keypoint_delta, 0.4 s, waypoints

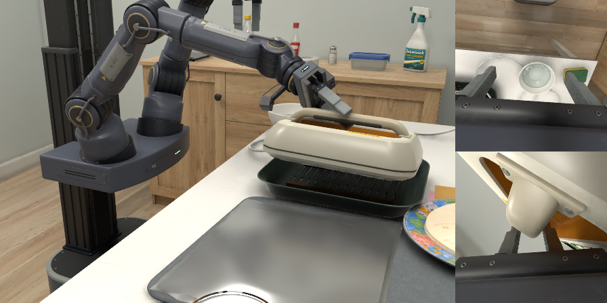R 225 238 880, 55 39 -74, 28 75 60, 34. L 53 111 1309, 0 100 0, 42 0 91, 110. Camera 396, 0 33 94, 100 0 0

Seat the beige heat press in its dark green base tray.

R501512511507499505504484492 L500500501
